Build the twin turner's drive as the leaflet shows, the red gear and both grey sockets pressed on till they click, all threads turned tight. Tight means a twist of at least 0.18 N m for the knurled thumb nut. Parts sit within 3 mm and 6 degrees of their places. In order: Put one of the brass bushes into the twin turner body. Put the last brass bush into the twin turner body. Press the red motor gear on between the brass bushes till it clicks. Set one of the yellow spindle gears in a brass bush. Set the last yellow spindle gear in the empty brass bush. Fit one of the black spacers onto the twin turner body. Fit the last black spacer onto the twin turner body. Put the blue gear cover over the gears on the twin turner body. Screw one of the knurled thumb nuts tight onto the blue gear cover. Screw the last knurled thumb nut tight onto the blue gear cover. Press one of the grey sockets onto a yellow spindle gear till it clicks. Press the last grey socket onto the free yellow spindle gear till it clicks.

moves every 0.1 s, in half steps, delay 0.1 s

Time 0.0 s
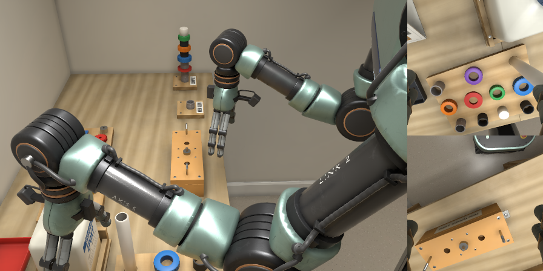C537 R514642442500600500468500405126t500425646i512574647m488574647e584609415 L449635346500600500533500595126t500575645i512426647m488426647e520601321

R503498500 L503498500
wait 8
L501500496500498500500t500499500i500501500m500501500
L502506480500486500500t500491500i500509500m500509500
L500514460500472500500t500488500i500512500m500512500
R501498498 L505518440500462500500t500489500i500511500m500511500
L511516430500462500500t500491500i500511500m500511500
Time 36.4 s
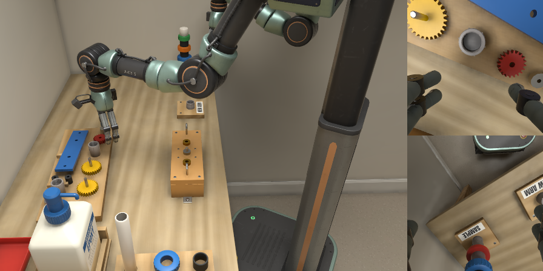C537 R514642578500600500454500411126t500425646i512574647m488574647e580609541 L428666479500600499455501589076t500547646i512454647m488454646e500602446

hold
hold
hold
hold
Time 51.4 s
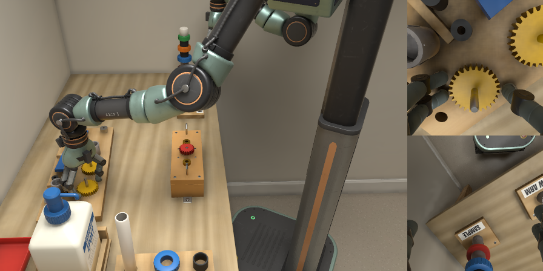C537 R514642579500600500454500411126t500425646i512574647m488574647e579609541 L421680433500600500562500578060t500539645i512462646m488462646e496596419

hold
Lt500496500i500504500m500504500
Li500505500m500505500
Lt500495500
Lt500496500i500505500m500505500
Lt500496500i500505500m500505500
Lt500496500
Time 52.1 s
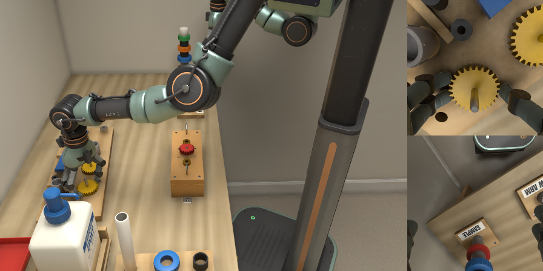C537 R514642579500600500454500411126t500425646i512574647m488574647e579609541 L421680433500600500562500578051t500534645i512467646m488467646e496596419

Lt500501500i500501500m500499500
Lt500494499i500504499m500504499
Lt500488497i500508498m500509498
Lt500482496i500512498m500513498
L502494501i500512498
L502476501i500513497m500513497
L507458501i500513497m500514497
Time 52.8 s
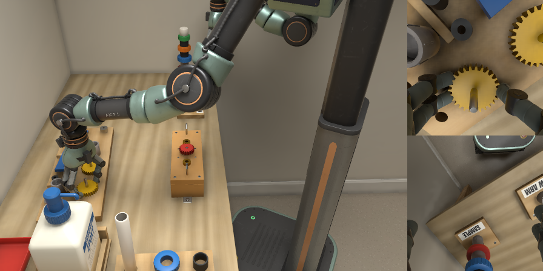C537 R514642579500600500454500411126t500425646i512574647m488574647e579609541 L421680433500600500562500578045t500531645i512469646m488469646e496596419

L527448505500502500500
L555446513
L585452519500506500500
L604462524500508500500
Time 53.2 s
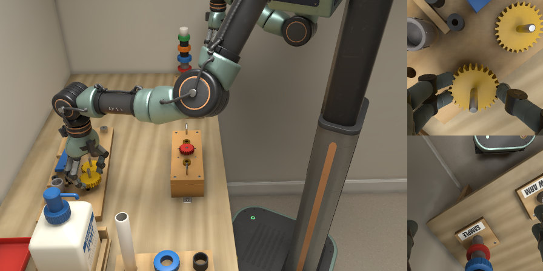C537 R514642579500600500454500411126t500425646i512574647m488574647e579609541 L428669435500600500563500577045t500531645i512470646m488469646e505597409

L614470528500508500500
L612476529501506498500
L612480529501508498500
L615480529501508498500
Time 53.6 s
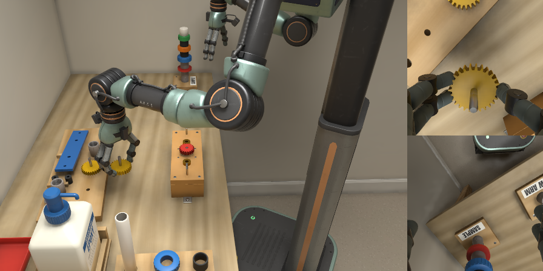C537 R514642579500600500454500411126t500425646i512574647m488574647e579609541 L451664440500600500567501574045t500531645i512470646m488469646e521596398

L614482528501508498500
L614484528500508500500
L612486527500508500500
L605490526500506500500
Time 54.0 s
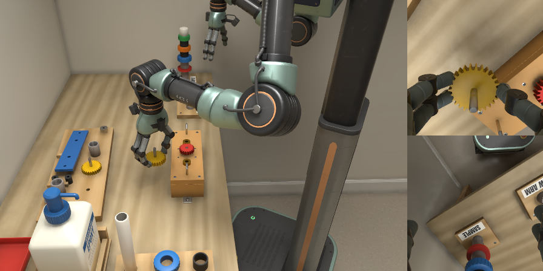C537 R514642579500600500454500411126t500425646i512574647m488574647e579609541 L471661444499600500571500570045t500531645i512470646m488469646e534595395

L585498521501504498500
L556504515
L529504507500502500500
hold
